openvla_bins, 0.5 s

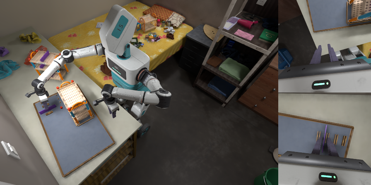R -770 118 1315, -19 69 70, -61 -64 46, 24. L -179 147 1079, -3 60 80, -59 -65 47, 27. Base. Camera 1218, 3 -60 -80

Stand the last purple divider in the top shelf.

128 137 142 128 129 129 48 128 128 128 128 128 128 55 128 128 128
